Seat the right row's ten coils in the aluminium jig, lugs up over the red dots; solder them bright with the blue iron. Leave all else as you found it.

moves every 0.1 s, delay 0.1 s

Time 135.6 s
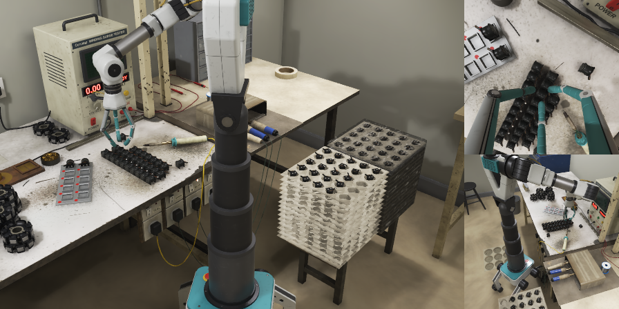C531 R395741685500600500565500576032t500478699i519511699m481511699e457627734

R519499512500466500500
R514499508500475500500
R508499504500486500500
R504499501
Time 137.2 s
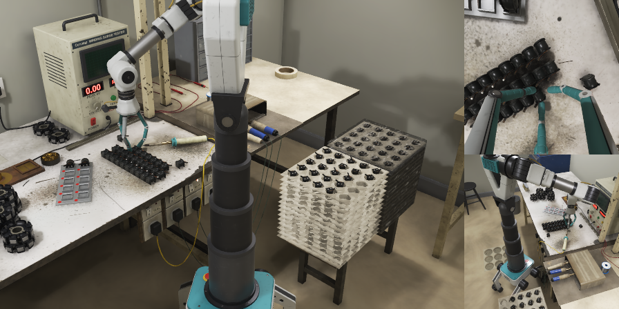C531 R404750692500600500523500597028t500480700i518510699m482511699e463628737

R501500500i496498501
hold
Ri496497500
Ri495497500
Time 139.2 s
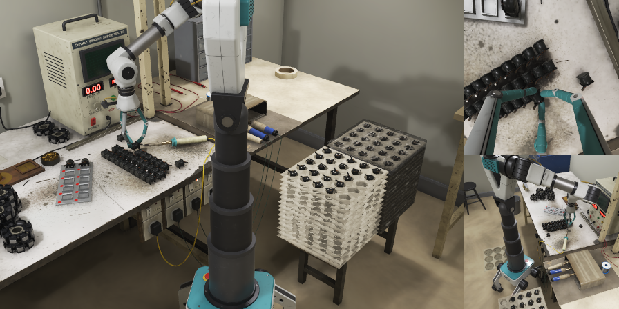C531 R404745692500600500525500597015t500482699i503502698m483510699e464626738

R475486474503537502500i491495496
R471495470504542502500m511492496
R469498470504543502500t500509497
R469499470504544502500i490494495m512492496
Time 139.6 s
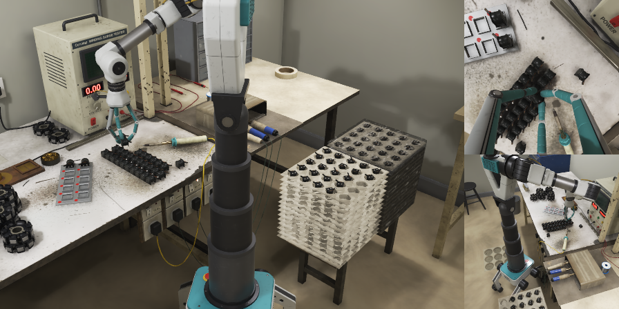C531 R395738685499600504559498580015t500482699i503502698m483510699e456626734

R470499470504544502500t500510497m512491496
R470499469504544503500t500509497
R470499469504544503500
R469499469504544503500
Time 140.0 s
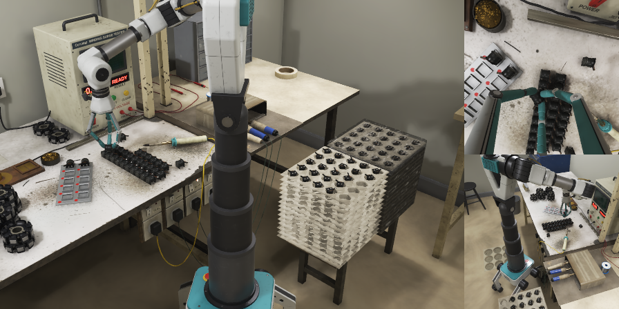C531 R385739675500600508592496540015t500482699i503502698m483510699e445632725

R469499470504544502500
R468498470504544503500
R469498471504544503500
R469498470504543503500
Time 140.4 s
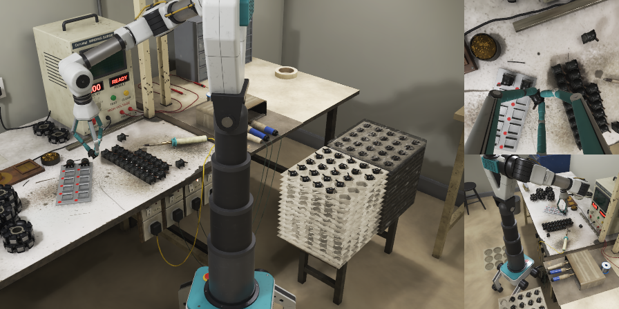C531 R374739666503599512599498489015t500482698i503502698m483510699e434636712

R469499471504543503500
R470502471504542503500
R473506474504538502500
R482512481502527502500
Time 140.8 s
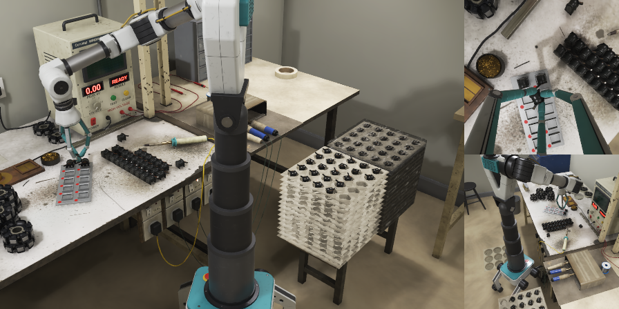C531 R363739656508599514581502441015t500482698i503502698m483510699e425640697

R490516489501515501500
R497513496501506501500
hold
Ri490495496m513491495
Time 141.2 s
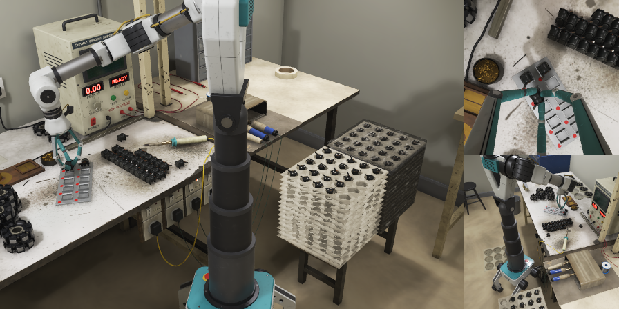C531 R358744651510598514564504423015t500482698i503502698m483510699e421642687

R501499499500500501500
hold
hold
R501501500499499500500
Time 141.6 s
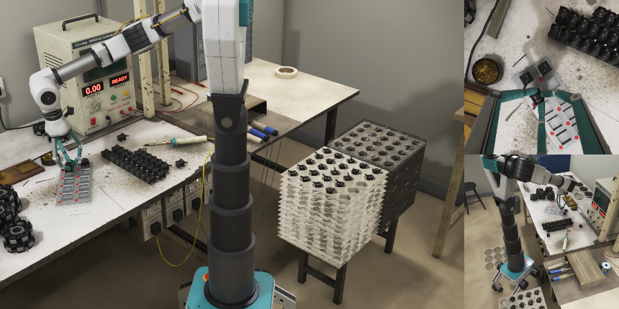C531 R358744651510599514564505423015t500482698i503502698m483510699e422642687

R501504500498498499500
R501506500498497499500
R500506500498497499500
R499504498
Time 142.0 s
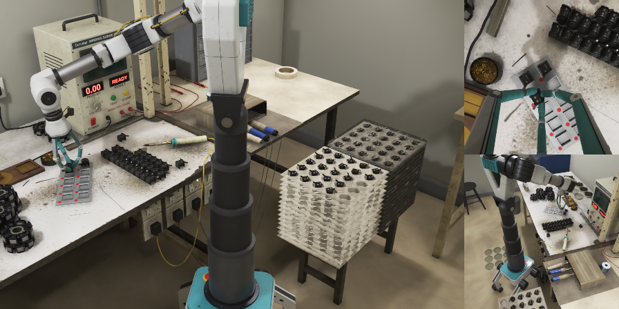C531 R358746652510599513565503424015t500482698i503502698m483510699e422643687

R499502497499499501500
R500501498497500503500
R502501501494500505500
R503501503492500506500
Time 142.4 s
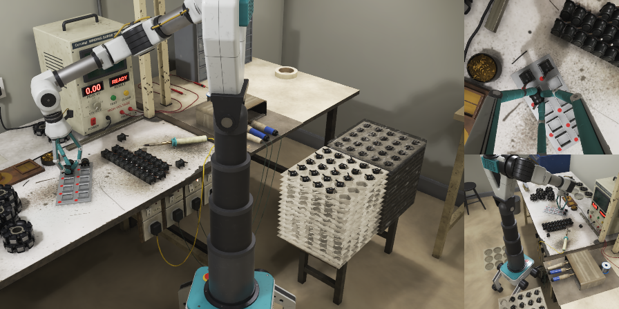C531 R357747651509599511566502425015t500482698i503502698m483510699e422644687

R504501504491500506500
R503501502493500504500
R503501501495500503500
R502500500497500502500
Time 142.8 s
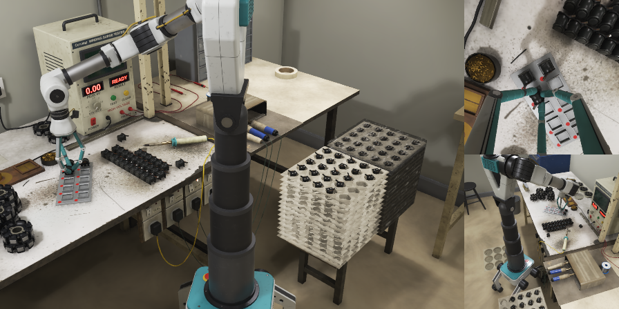C531 R358748652503600502566499425015t500482698i503502698m483510699e427645695

hold
R501500500498500501500
R501500500t500507498i493496497m510492496
R501501500t500502499i498499499m503497499
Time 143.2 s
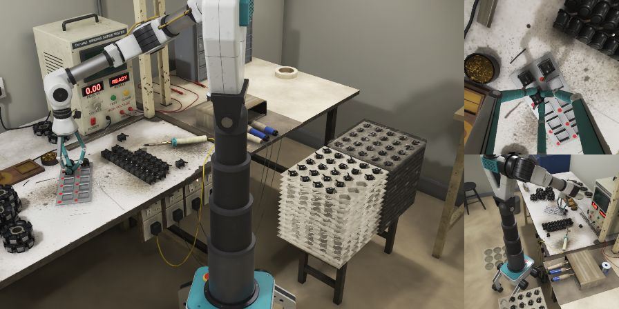C531 R358749652501600499566498425015t500482698i503502698m483510699e429646697

Rt500499500i501500500m499500500
Rt500499500i501501500m499501500
Rt500499500i501501500m499501500
Rt500498500i502501500m498501500
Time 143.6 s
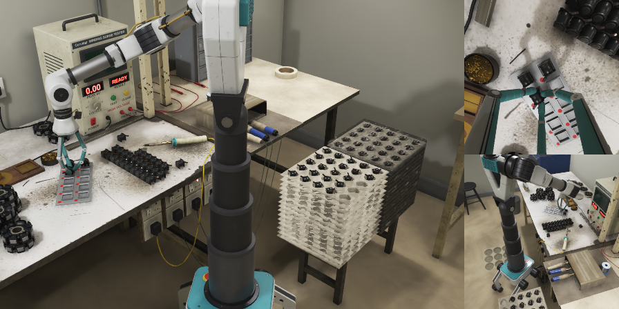C531 R358749652501600498566498425018t500480699i504502698m481511699e430646697

Rt500494500i507504500m495502500
Rt500493500i513507500m495503500
Rt500496501i514508501m498501500
R501497499t500501501i510506501m501500500
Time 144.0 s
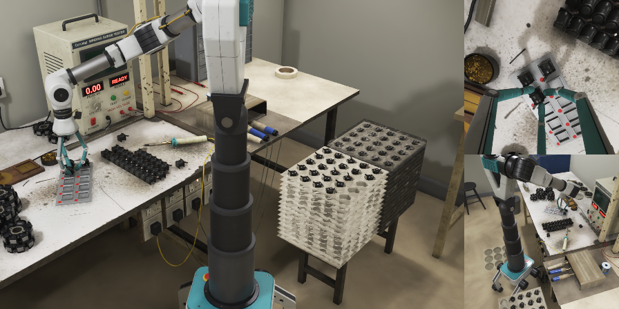C531 R358749652501600498566498425031t500474699i512507698m477513699e430646697

R501487499m502499500
R503477500500497501500t500502500i499500500
R511472506500486501500t500502500i498499500m501499500
R522477513500474500500t500506498i492495498m507496498
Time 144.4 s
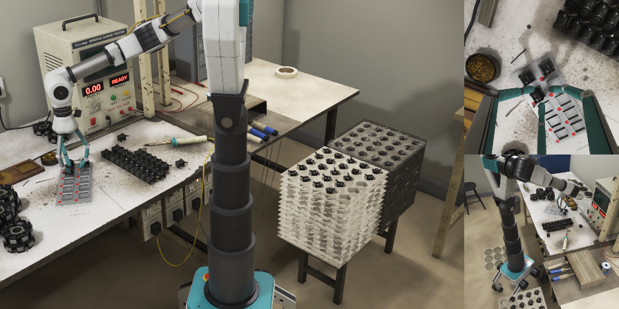C531 R358746652500600498567498426037t500475700i521512699m478513699e430645699

R531486519500463500500t500501500i500499500m500500501
R534493522500458500500t500504499i496497499m504498499e519487533
R536497522501456500500t500499501i503502501m499500501
R536498522500455500500
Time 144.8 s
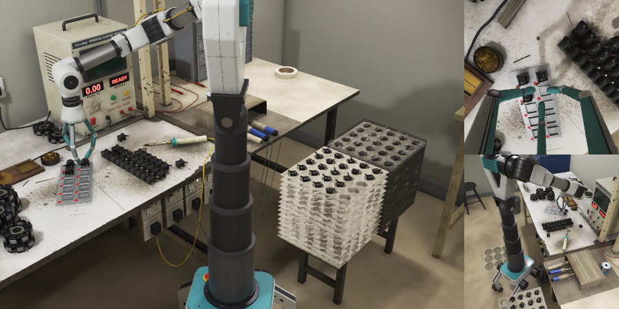C531 R367740658500600498589499455029t500479699i517509699m481511699e435641710

R537499522500455500500
R537500523500455500500
R536500522500455500500
R536500522501455500500
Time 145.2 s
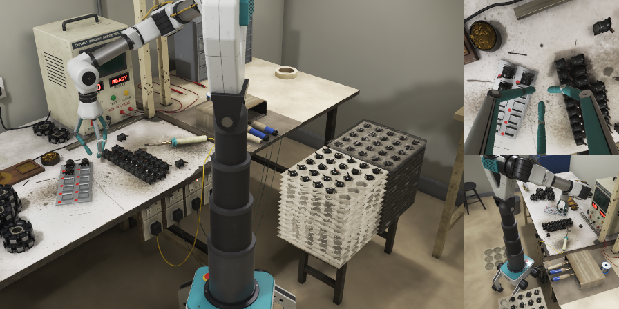C531 R379740666500600499600500507031t500478699i519511699m480511699e443637720

R536499522501455500500
R536499522500455500500
R536499523500455500500
R536499522500455500500
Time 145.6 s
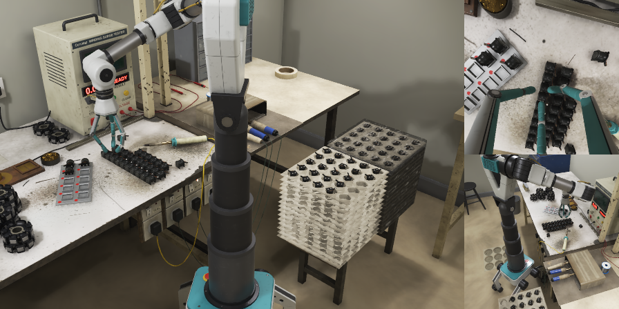C531 R391741674500600500583500556031t500478699i519511699m480511699e452633728

R535499521500457500500
R533499519500459500500
R527499516500467500500
R520499512500475500500
